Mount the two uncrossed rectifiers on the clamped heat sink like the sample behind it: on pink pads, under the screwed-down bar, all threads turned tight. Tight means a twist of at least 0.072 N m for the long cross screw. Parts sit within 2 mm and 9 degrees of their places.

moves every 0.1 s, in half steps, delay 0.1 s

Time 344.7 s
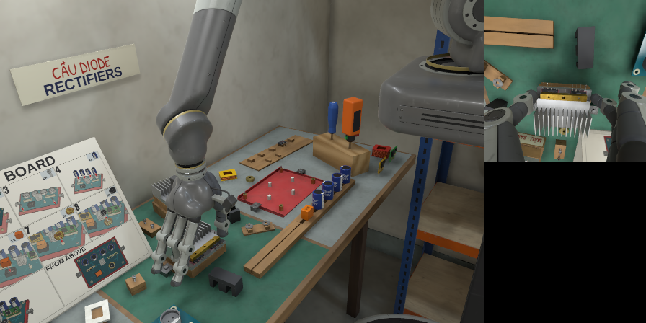C526 R469628415501600501437501422101t500436676i530609670m500561678r470608670e512475442

Rt500501500i500507495r500513490
Ri500505496r500510492
Ri500505495
Ri500505496r500502498
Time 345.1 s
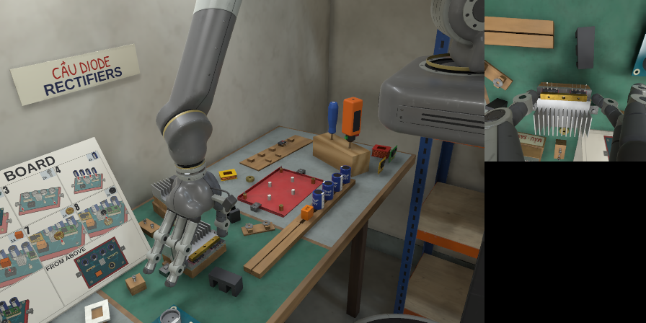C526 R469628415501600501437501422101t500437676i530618663m500561678r470622659e512475442

Ri500505496
Rr500501499
R500496500i500504496
R500492500i500502498
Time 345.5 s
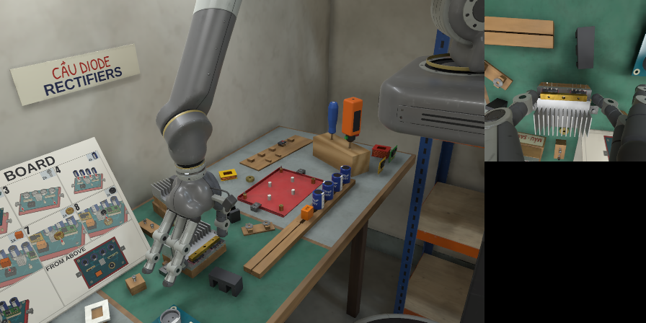C526 R469628415501600501437501422101t500437676i530623658m500561678r470624657e512475442

R501488502
R501482502
R500474500
R500468500
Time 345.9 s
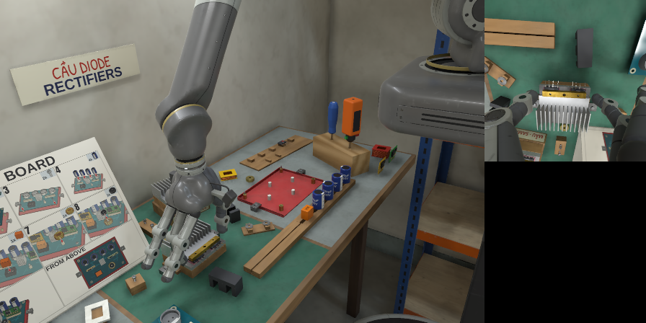C526 R469625415501600501437501422101t500437676i530625657m500561678r470624657e513473442

R500464500
R500468500
R502478499
R500490500
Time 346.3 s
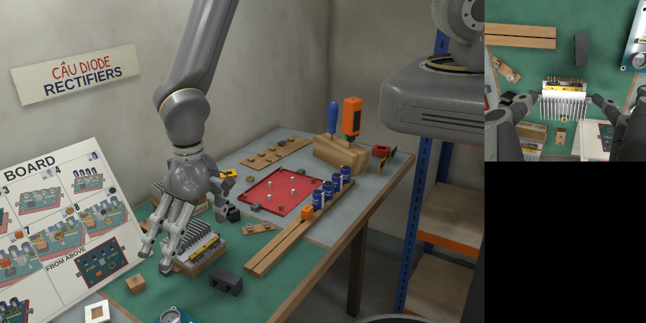C526 R469618415501600501437501422101t500437676i530625657m500561678r470624657e517468443

hold
hold
hold
hold
R500494500t500508500m500492500
